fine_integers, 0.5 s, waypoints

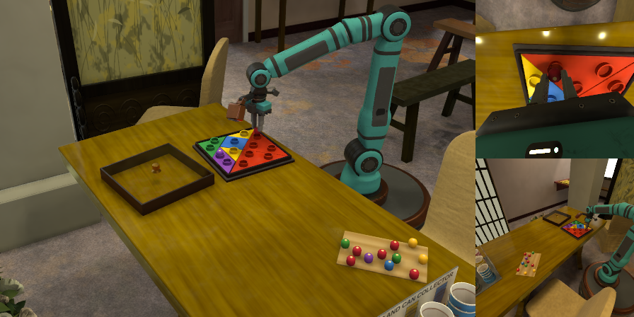R 488 -225 73, 0 0 -100, -10 99 0, 25. Base. Camera 1700 1205 1041, -53 -68 -51, -79 61 0
48834,-22538,7315,-1616,31348,-20,2486,0,0,0

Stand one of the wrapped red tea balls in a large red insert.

48957,-22380,6115,-1619,31397,287,2291,15,8,1
